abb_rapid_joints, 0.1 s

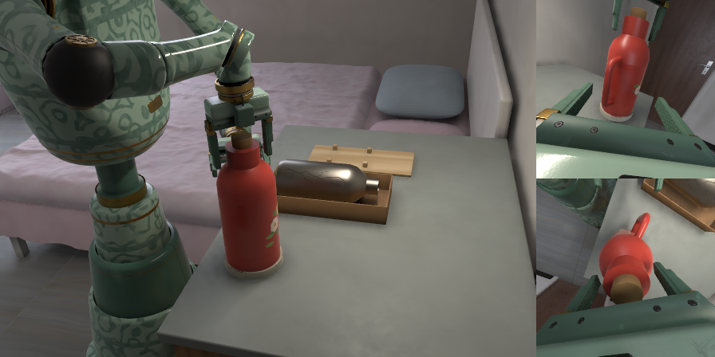R joints 82 38 -95 111 108 -98 154, 402 -146 261, 1 0 -100, 77 64 1, 94. L joints 27 35 -85 88 -135 -34 5, 339 -7 148, 41 -91 -1, -91 -41 0, 110. Torso joints 482. Base. Camera 736 -975 729, -28 81 -51, 95 29 -7
T_ROB_R: MoveAbsJ [82.0,38.1,-95.3,110.5,108.1,-98.4,153.7], vmax, fine, tool0;
T_ROB_R: g_MoveTo 93.7;
T_ROB_L: MoveAbsJ [26.7,34.9,-84.8,88.5,-135.3,-34.1,5.2], vmax, fine, tool0;
T_ROB_L: g_MoveTo 109.6;
Set_torso [481.9];
Set_base [0.0,0.0,0.0];

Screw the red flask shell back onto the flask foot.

T_ROB_R: MoveAbsJ [80.0,38.2,-91.9,110.6,109.2,-102.2,132.4], vmax, fine, tool0;
T_ROB_L: MoveAbsJ [26.7,34.9,-84.9,88.4,-135.3,-34.1,5.3], vmax, fine, tool0;
